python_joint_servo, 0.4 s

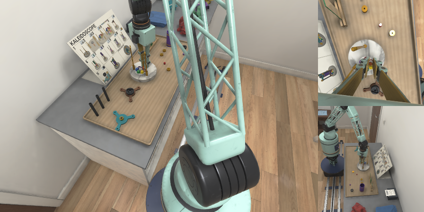R joints 19 37 113 0 30 62, 694 -226 94, 0 0 -100, -99 -16 0, 14. Torso joints 80. Base. Camera 38 166 718, 46 -35 -82, -61 -79 0
arm.servo_j([0.328, 0.648, 1.975, -0.001, 0.515, 1.080])
arm.gripper.move(0.014)
torso.move(0.080)
base.move(0.000, 0.000, 0.000)

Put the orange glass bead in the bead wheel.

arm.servo_j([0.328, 0.655, 1.976, -0.001, 0.506, 1.080])
arm.gripper.move(0.010)
